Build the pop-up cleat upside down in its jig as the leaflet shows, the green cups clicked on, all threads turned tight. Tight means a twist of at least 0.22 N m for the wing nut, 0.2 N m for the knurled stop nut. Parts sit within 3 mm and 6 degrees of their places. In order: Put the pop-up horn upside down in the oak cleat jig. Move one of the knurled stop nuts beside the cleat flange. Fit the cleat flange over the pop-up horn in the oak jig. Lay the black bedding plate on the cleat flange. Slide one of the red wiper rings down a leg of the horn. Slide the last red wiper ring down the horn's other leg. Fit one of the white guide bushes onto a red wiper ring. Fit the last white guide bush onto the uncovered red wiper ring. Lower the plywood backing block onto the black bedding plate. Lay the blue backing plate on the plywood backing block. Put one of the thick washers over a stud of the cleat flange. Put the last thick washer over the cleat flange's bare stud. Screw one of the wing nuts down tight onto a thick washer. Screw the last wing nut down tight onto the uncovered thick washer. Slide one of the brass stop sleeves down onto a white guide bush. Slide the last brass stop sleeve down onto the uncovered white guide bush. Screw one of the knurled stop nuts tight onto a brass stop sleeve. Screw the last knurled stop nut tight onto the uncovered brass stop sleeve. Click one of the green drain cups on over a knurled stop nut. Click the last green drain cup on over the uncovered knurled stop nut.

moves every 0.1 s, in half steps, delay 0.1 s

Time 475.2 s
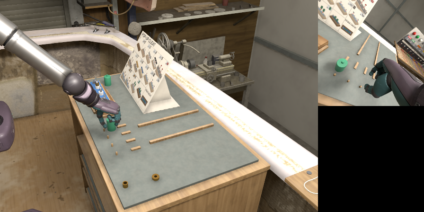C531 R455669492501600501595498532016t515525624i515569625m506543574r490540566l478539559e365556477

R552518335498522501500
R552518335500522500500
R550518336500522500500
R550518336498522501500
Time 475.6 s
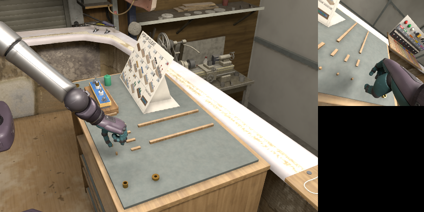C531 R463673466501600501598499521016t515525624i515569625m506543574r490540566l478539559e371561468

R549518342498520501500
R542524365498518501500
R528532400
R516534441499508498500
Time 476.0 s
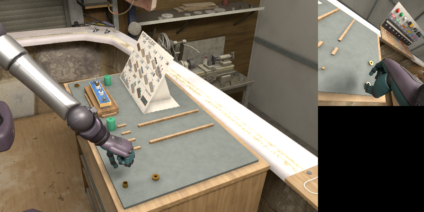C531 R470676442499600500599500510016t515525624i515569625m506543574r490540566l478539559e378567460

R506524471
hold
hold
hold
